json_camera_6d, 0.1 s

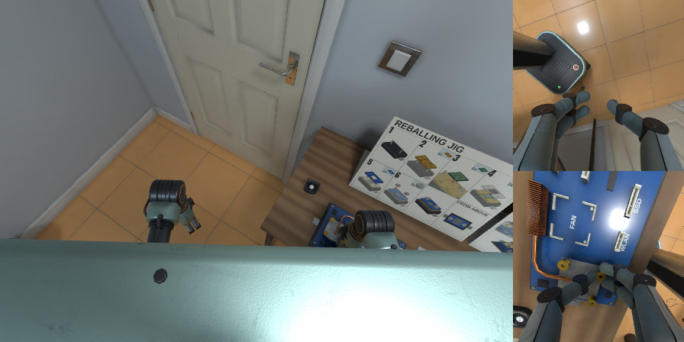R 287 233 797, 0 44 90, -25 87 -42, 4, tips 0 -11 145, 12 10 146, -12 11 146. L -224 164 798, -3 46 89, -62 -70 35, 24, tips 0 21 145, 12 -20 147, -12 -20 146. Base. Camera 872, 0 -44 -90
{"right": {"position": [0.287, 0.233, 0.797], "rotation": [0.969, 0.224, -0.108, -0.248, 0.871, -0.424], "gripper": 0.004, "thumb": [0.000, -0.011, 0.145], "index": [0.012, 0.010, 0.146], "middle": [-0.012, 0.011, 0.146]}, "left": {"position": [-0.224, 0.164, 0.798], "rotation": [-0.782, 0.542, -0.308, -0.623, -0.700, 0.348], "gripper": 0.024, "thumb": [0.000, 0.021, 0.145], "index": [0.012, -0.020, 0.147], "middle": [-0.012, -0.020, 0.146]}, "base": [0.000, 0.000, 0.000]}

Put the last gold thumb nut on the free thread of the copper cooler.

{"right": {"position": [0.287, 0.234, 0.801], "rotation": [0.969, 0.223, -0.107, -0.248, 0.872, -0.423], "gripper": 0.000, "thumb": [0.000, -0.003, 0.141], "index": [0.012, 0.003, 0.143], "middle": [-0.012, 0.003, 0.143]}, "left": {"position": [-0.224, 0.165, 0.798], "rotation": [-0.782, 0.543, -0.308, -0.623, -0.700, 0.348], "gripper": 0.024, "thumb": [0.000, 0.021, 0.145], "index": [0.012, -0.020, 0.147], "middle": [-0.012, -0.020, 0.147]}, "base": [0.000, 0.000, 0.000]}
